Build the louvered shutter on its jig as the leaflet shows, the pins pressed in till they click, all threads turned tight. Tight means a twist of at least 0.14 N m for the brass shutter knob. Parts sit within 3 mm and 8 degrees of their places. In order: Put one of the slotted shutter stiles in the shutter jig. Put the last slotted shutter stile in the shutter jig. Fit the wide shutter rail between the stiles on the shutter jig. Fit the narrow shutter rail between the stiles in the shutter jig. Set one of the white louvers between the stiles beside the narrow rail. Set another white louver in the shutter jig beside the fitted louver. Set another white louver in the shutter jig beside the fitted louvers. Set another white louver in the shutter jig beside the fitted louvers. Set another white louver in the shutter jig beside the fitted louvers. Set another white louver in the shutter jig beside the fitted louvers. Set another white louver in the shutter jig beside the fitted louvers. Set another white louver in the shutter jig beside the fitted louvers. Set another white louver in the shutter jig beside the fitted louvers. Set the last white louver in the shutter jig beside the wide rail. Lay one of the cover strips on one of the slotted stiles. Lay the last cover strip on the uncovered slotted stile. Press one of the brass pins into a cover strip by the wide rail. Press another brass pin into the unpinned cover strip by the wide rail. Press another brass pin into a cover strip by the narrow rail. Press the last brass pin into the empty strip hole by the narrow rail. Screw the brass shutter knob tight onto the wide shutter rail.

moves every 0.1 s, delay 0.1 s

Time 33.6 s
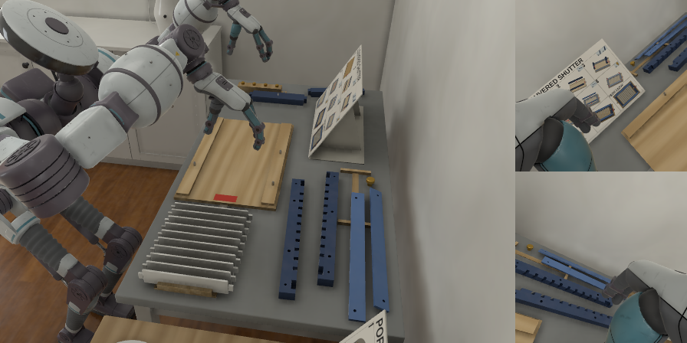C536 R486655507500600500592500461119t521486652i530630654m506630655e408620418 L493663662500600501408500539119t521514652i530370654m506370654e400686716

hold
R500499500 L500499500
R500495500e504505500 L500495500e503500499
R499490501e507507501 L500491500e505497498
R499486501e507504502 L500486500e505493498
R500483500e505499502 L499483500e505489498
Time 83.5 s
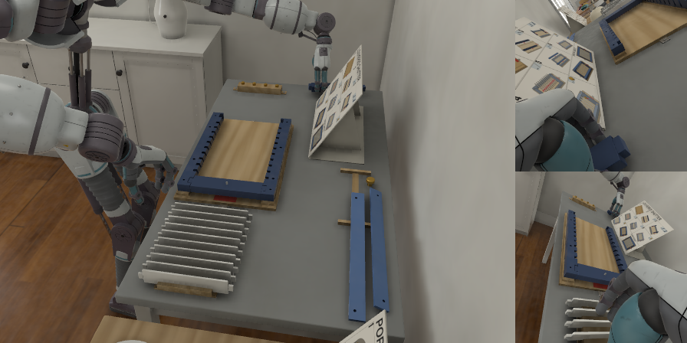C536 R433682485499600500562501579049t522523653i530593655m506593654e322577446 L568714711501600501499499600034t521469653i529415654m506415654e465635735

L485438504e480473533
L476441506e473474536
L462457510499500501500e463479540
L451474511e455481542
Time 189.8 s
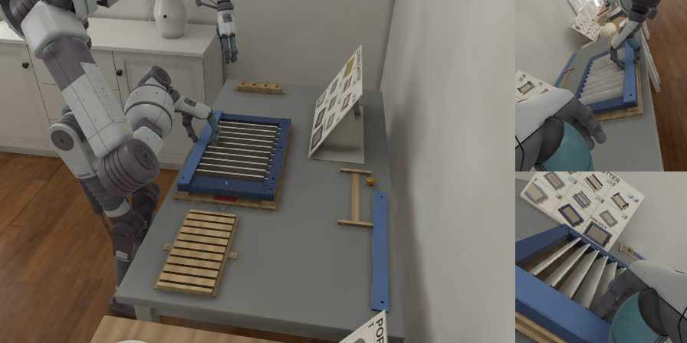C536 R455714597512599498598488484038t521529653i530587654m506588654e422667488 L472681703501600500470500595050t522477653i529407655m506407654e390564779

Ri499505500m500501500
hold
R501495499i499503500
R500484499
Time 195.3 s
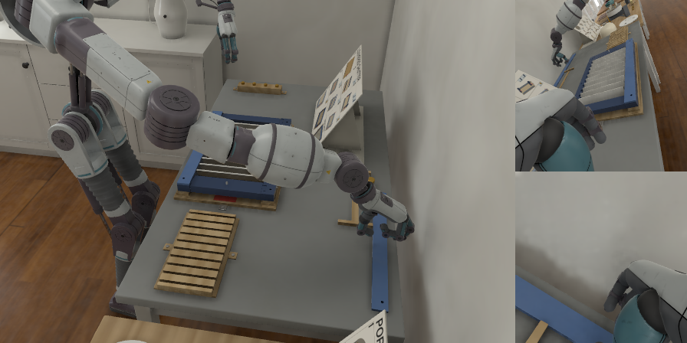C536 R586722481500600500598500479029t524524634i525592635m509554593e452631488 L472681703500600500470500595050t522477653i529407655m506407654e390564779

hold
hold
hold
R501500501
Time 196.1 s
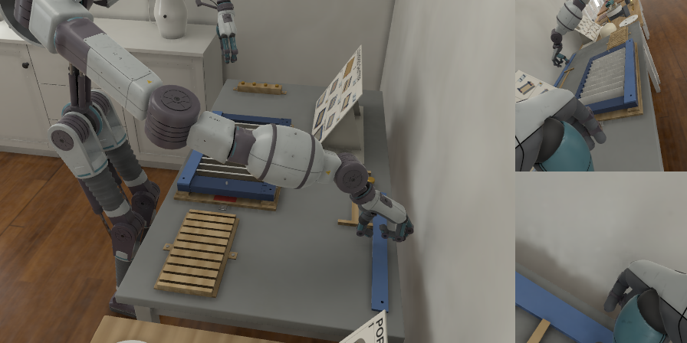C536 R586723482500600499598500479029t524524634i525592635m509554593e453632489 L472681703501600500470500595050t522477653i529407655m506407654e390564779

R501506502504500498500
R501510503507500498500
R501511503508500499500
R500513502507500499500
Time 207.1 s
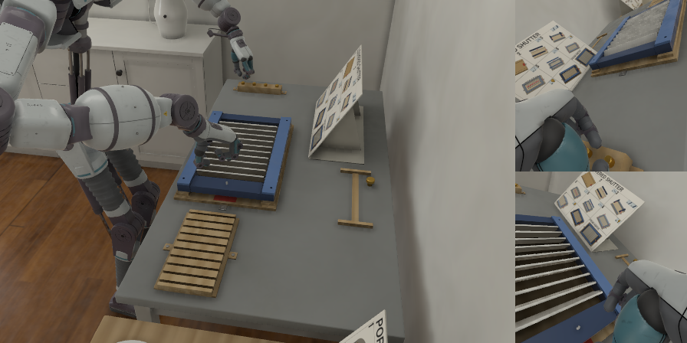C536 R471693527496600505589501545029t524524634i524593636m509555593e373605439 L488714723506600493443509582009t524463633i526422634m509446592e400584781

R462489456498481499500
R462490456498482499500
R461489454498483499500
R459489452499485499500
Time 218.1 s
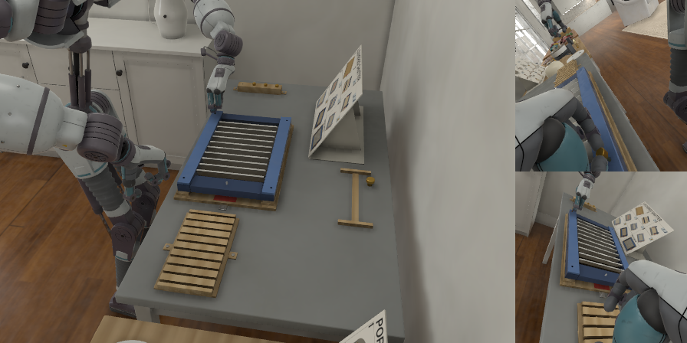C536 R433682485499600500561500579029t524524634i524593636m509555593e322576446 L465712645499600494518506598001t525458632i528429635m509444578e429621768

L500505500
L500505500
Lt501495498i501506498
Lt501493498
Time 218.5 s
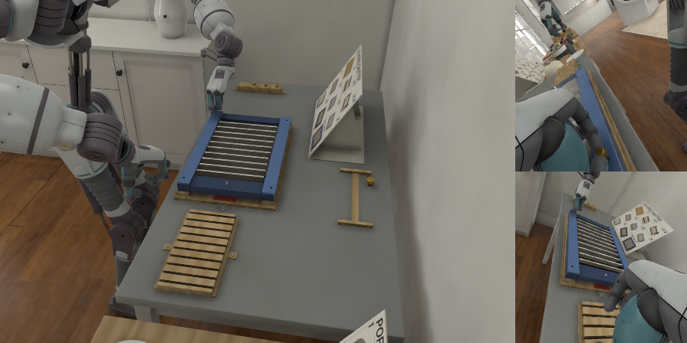C536 R433682485499600500561500579029t524524634i524593636m509555593e322576446 L465713644499600493518507598001t525458632i527429635m509444578e429621767

Lt501492497i501507497
L500502501t501491496i501509496
L500499501t501490496
L500495500
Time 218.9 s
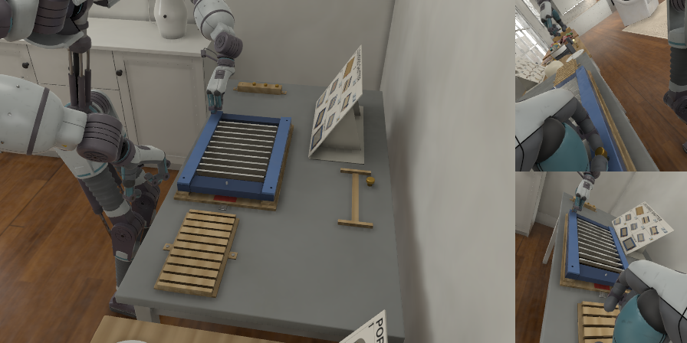C536 R433682485499600500561500579029t524524634i524593636m509555593e322576446 L465713644499600493518507598001t525458632i527429635m509444578e429621767

L501495499i502509496
L502498498t501494497i501506497
L501501498t501497499i501504499
L500503499
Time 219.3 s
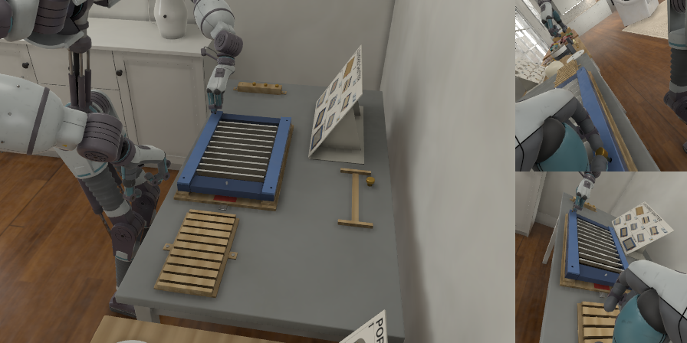C536 R433682485499600500561500579029t524524634i524593636m509555593e322576446 L465711644499600494518506598001t525458632i527429635m509444578e429621767

L500505500
L500505500
L500505500t500496498i500505497
Lt500495498
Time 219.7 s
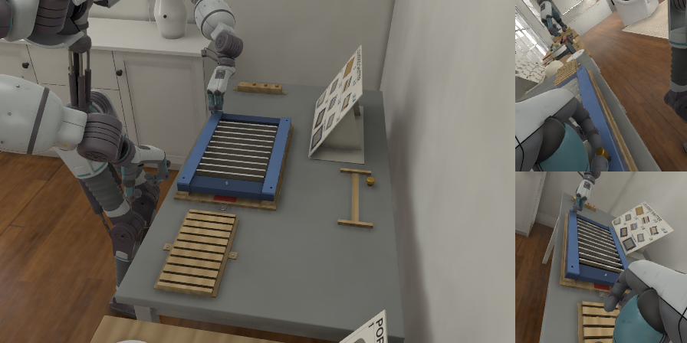C536 R433682485499600500561500579029t524524634i524593636m509555593e322576446 L466712644499600493518507598001t525458632i527429636m509444578e429622767

Lt501494498i501507497
Lt501492498
L499501500t501491497i501509496
L499498500i502509496
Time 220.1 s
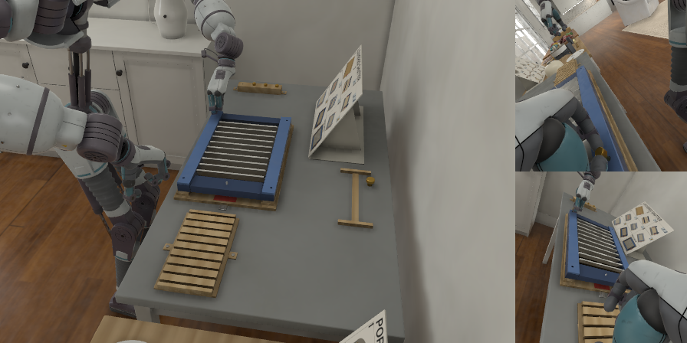C536 R433682485499600500561500579029t524524634i524593636m509555593e322576446 L466713644499600494518507598001t525458632i527429635m509444578e429622767

L500495501t501491497
L499495501t501493497i501508496
L498498501t501496499i501505498
L498501500t501497499i501504498
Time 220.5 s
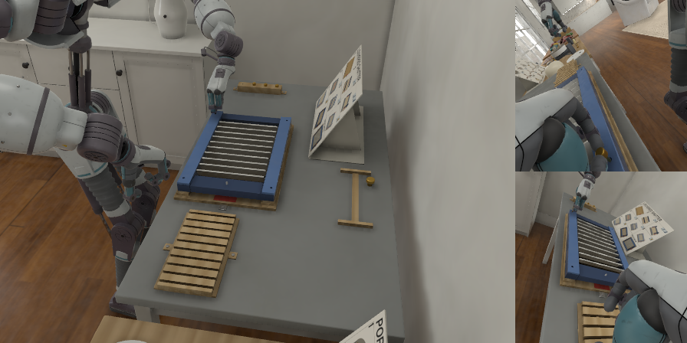C536 R433682485499600500561500579029t524524634i524593636m509555593e322576446 L465712644499600494518506598000t524458632i527429635m509444578e429621767

L499503500i501504498
L500505500
L500506500i500504498
hold
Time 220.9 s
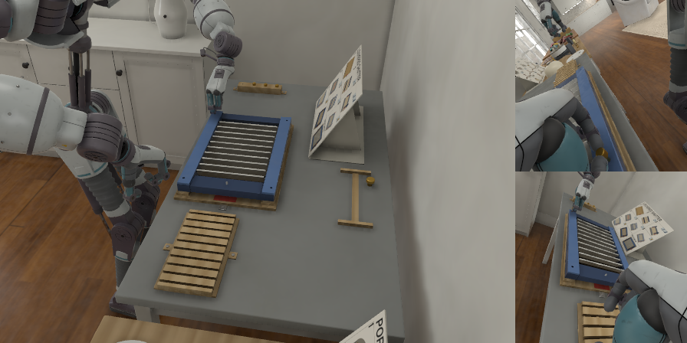C536 R433682485499600500561500579029t524524634i524593636m509555593e322576446 L465712644499600493518507598001t524458632i528429635m509444578e429621767

Lt501495498i501505498
Lt501494498i501506497
Lt501493498i501507497
L500502501t501492497i501509496
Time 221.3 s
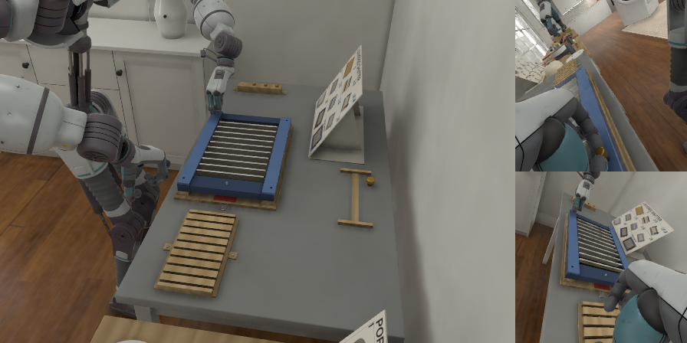C536 R433682485499600500561500579029t524524634i524593636m509555593e322576446 L465713644499600493518507598001t525458632i527429635m509444578e429622767

L500498501t501491497
L500495501i502509496
L501495500
L501498499t501494498i501506497
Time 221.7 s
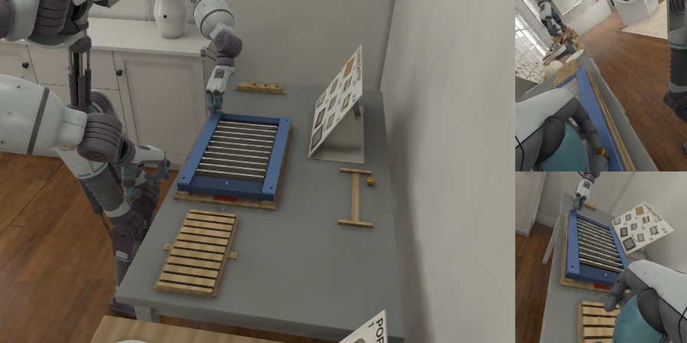C536 R433682485499600500561500579029t524524634i524593636m509555593e322576446 L465712644499600494518507598000t524458632i527430635m509444578e429621768

L500501498t501497499i500504498
L500503499
L500505500
L500505500
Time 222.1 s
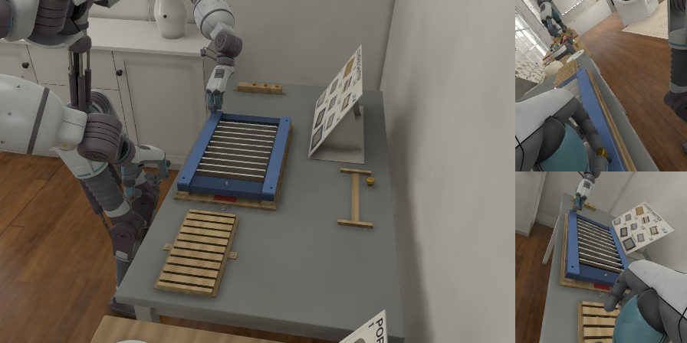C536 R433682485499600500561500579029t524524634i524593636m509555593e322576446 L465712644499600494518506598001t524458632i527429635m509444578e429622767

L500504500
Lt501495498i501505498
Lt501494498i501506498
Lt501493498i501507497
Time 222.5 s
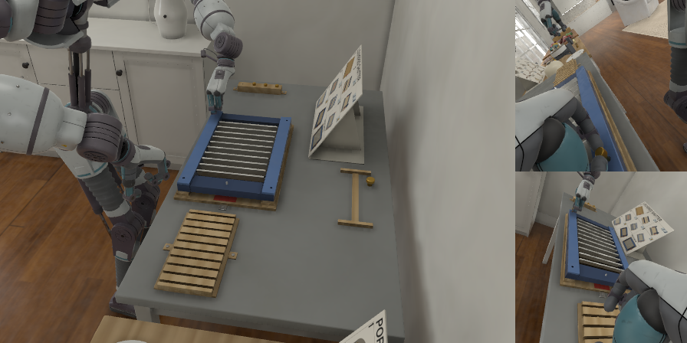C536 R433682485499600500561500579029t524524634i524593636m509555593e322576446 L465713644499600494518507598001t524458632i527429635m509444578e429622767

L500501500t501492497i501508496
L500496500t502491497i502509496
L500490500
L500486500t501492497e501490503
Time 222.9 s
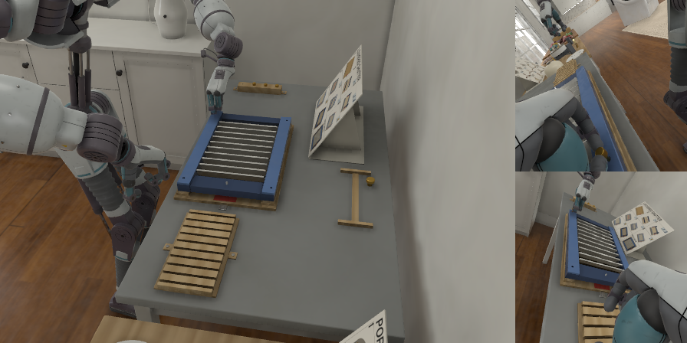C536 R433682485499600500561500579029t524524634i524593636m509555593e322576446 L465713644499600494518506598001t524458632i527429635m509444578e429622767

L500486500t501495499i501505498
L500491500t500496499i500504498
Lt501496499
hold
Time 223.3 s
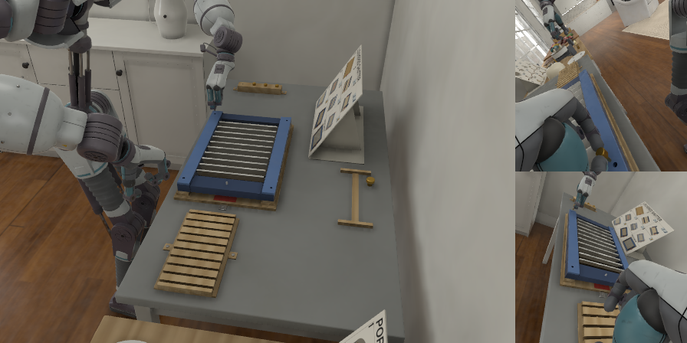C536 R433682485499600500561500579029t524524634i524593636m509555593e322576446 L465707644500600494518506598001t524458633i528429635m509444578e429619768

hold
hold
L498503500501500499500
L498506501503500498500
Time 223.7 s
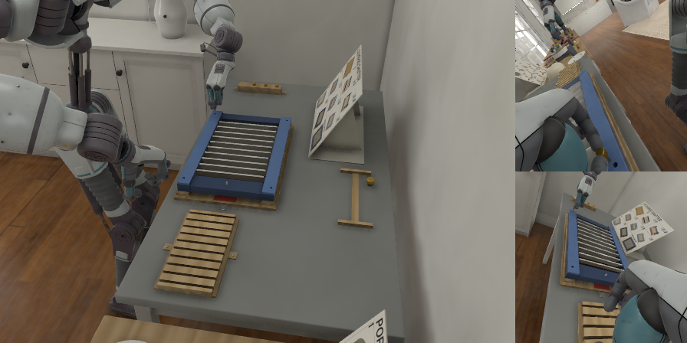C536 R433682485499600500561500579029t524524634i524593636m509555593e322576446 L465707644499600494518506598001t525458633i527429635m509444578e429619768

L498508501
L499507500501500499500
L500506500
L500504500
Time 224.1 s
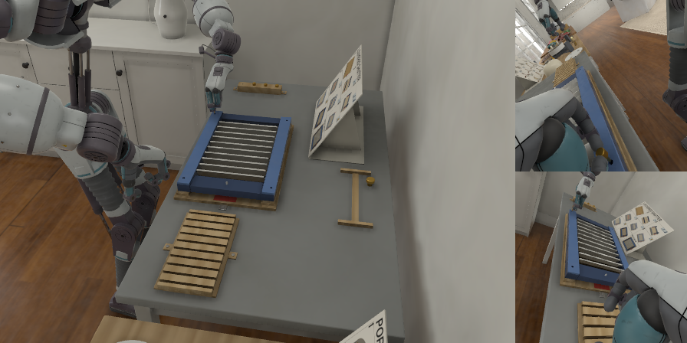C536 R433682485499600500561500579029t524524634i524593636m509555593e322576446 L464710644501600496518504598001t525458633i527429635m509444578e429620768

L500502501
hold
hold
hold
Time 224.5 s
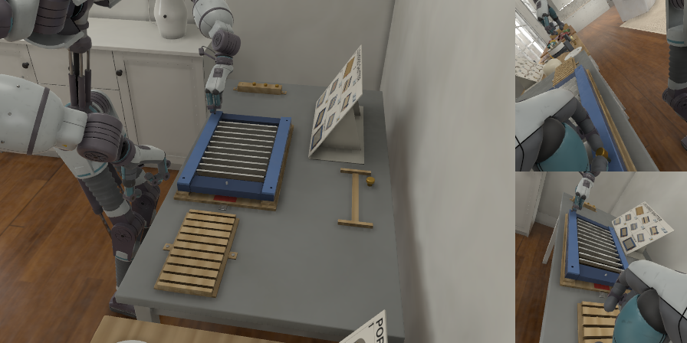C536 R433682485499600500561500579029t524524634i524593636m509555593e322576446 L464711644501600496518503598001t525458633i527429635m509444578e429620768

L502501499
L503501498
hold
hold
L500502500
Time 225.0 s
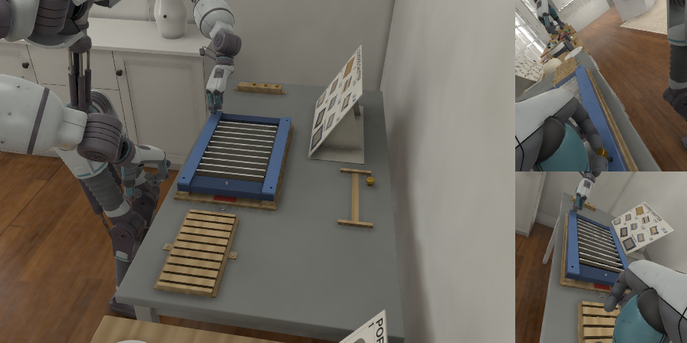C536 R433682485499600500561500579029t524524634i524593636m509555593e322576446 L465711644501600496518503598001t525458633i527429635m509444578e430621767

L500503500
L499505500
L500505500
Li501505498
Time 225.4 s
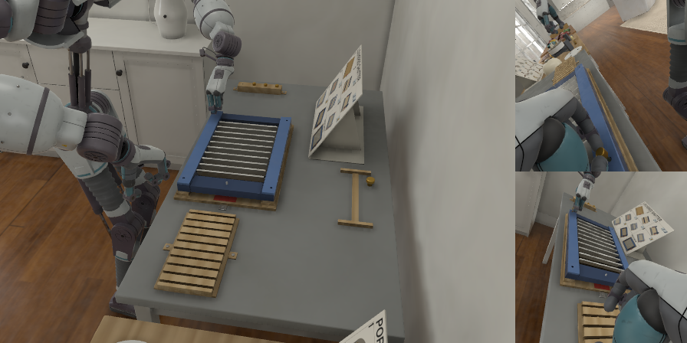C536 R433682485499600500561500579029t524524634i524593636m509555593e322576446 L465712644502600496518503598001t525458633i527429635m509444578e430621767

L500503500t501494498i501506498
Lt501493497i501507497
Lt501492497i502508496
Lt501491497i502510496
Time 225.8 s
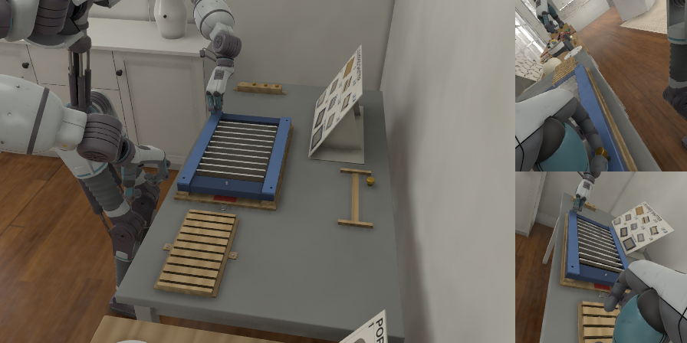C536 R433682485499600500561500579029t524524634i524593636m509555593e322576446 L465713644501600496518504598001t524458632i527429635m509444578e430622767

L500498501t501490497
L500495501i501510496
L500495501t502490496
L500498501t502494497i501507496
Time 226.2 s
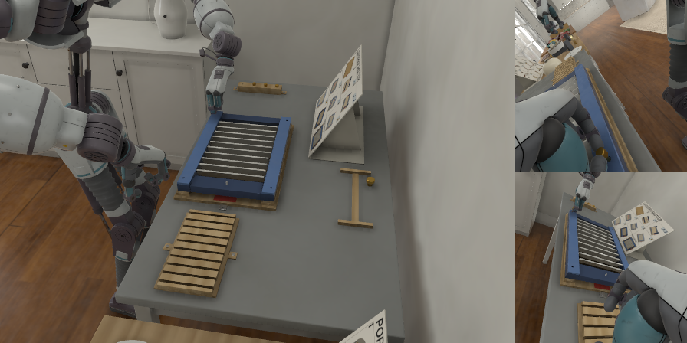C536 R433682485499600500561500579029t524524634i524593636m509555593e322576446 L465712644501600496518503598000t524457632i528430635m509444578e430621767

L500501501t501497499i501504498
L500503501
L500505500
L500505500
